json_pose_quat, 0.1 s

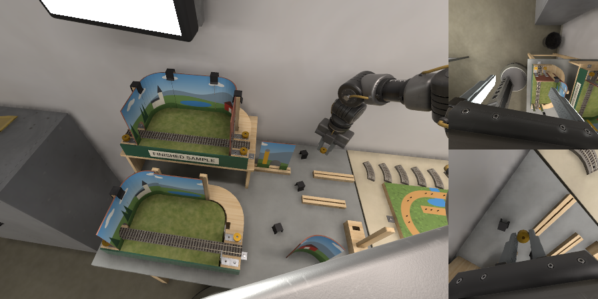R 531 -520 108, 0 0 -100, -84 -54 0, 24. L 331 400 498, 0 0 -100, 82 -57 0, 110. Base. Head -14 52. Camera 124 -19 768, 60 -15 -79, -24 -97 0
{"right": {"position": [0.531, -0.520, 0.108], "rotation": [0.002, -0.877, 0.481, -0.001], "gripper": 0.024}, "left": {"position": [0.331, 0.400, 0.498], "rotation": [0.002, 0.887, 0.462, -0.001], "gripper": 0.110}, "base": [0.000, 0.000, 0.000], "head": [-0.245, 0.907]}

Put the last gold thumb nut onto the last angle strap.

{"right": {"position": [0.518, -0.486, 0.125], "rotation": [0.003, -0.877, 0.481, -0.001], "gripper": 0.000}, "left": {"position": [0.330, 0.400, 0.498]}}
